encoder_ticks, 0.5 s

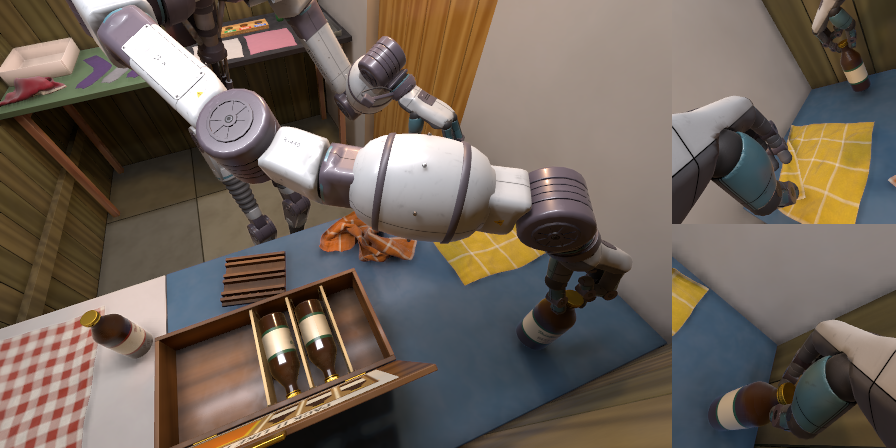R joints 89 5 -69 37 67 -48 -33, 1010 36 189, 28 -19 -94, 57 82 1, 9, tips 21 36 153, 24 76 155, 9 54 85. L joints 28 21 -18 131 -6 -97 38, 615 201 196, 23 6 -97, -93 -29 -24, 26, tips 21 -35 153, 30 -81 155, 6 -81 154. Torso joints 539. Base. Camera 898 -389 717, -47 40 -79, 70 71 -6
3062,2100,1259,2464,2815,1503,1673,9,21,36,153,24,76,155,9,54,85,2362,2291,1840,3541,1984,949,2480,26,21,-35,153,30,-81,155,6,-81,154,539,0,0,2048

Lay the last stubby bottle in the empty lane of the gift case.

3084,2238,1240,2746,2807,1401,1825,0,23,56,147,27,57,148,9,55,79,2359,2291,1837,3539,1982,950,2481,26,21,-35,153,30,-82,155,6,-82,154,540,0,0,2048
